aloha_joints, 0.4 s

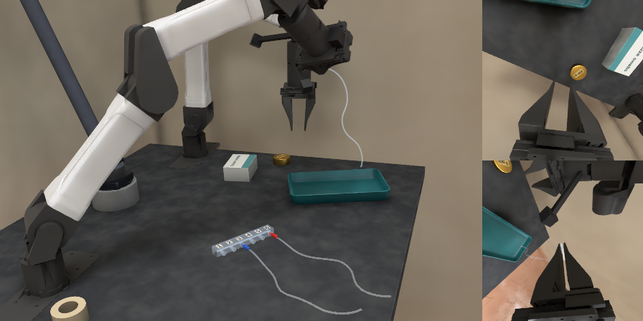R joints 45 46 28 56 73 63, 418 176 251, 32 72 -62, 3 64 77, 5. L joints -6 4 107 71 89 95, 347 281 95, -3 -2 -100, -98 -19 3, 28. Camera 593 -820 447, -32 88 -36, 95 31 -7
[-0.101, 0.063, 1.867, 1.243, 1.549, 1.658, 0.38, 0.780, 0.803, 0.497, 0.971, 1.277, 1.099, 0.07]

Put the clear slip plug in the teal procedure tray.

[-0.131, 0.062, 1.869, 1.246, 1.559, 1.650, 0.37, 0.780, 0.803, 0.497, 0.971, 1.277, 1.099, 0.00]
